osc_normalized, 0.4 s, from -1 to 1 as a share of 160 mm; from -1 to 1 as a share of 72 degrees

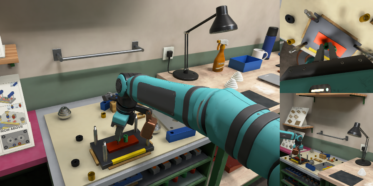R 474 -125 85, 18 9 -98, 41 -91 0, 16. Camera 8 333 601, 56 -69 -45, -77 -64 4

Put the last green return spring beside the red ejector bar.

[0.000, 0.003, -0.057, 0.000, 0.000, 0.000, 1.00]
